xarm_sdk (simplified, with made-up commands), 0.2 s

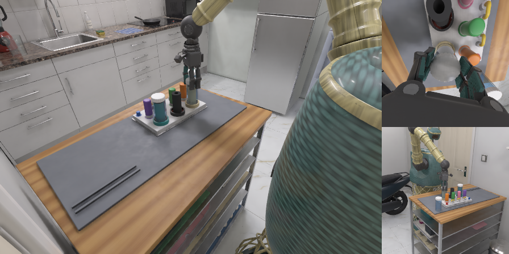R 668 -310 151, 1 0 -100, 85 -53 0, 56. Base. Camera 168 403 546, 47 -65 -60, -82 -57 -2
arm.set_servo_cartesian([667.9, -310.2, 151.0, 179.8, -0.4, 57.9])
arm.set_gripper_position(423)
base.move(0.0, 0.0, 0.0)

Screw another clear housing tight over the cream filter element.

arm.set_servo_cartesian([667.1, -310.0, 151.7, 179.8, -0.4, 61.4])
arm.set_gripper_position(498)
